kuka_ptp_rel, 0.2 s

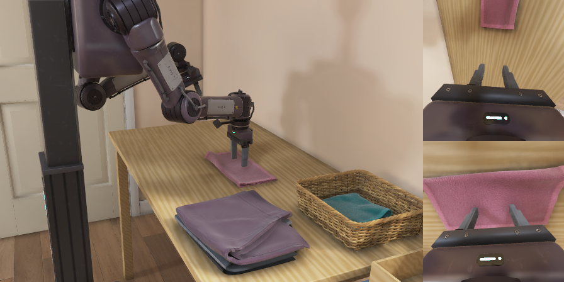R joints 25 -8 -27 58 -33 -82 -120, 502 12 37, 0 0 -100, 0 100 0, 71. L joints -15 -8 10 129 -16 -92 -87, 425 247 210, 37 0 -93, -93 0 -37, 41. Torso joints 853. Base. Camera -202 -1309 623, 39 86 -33, 91 -41 1

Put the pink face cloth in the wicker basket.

R: PTP_REL {A1 0.79, A2 0.25, A3 -1.41, A4 -2.65, A5 0.97, A6 2.46, A7 -0.04}
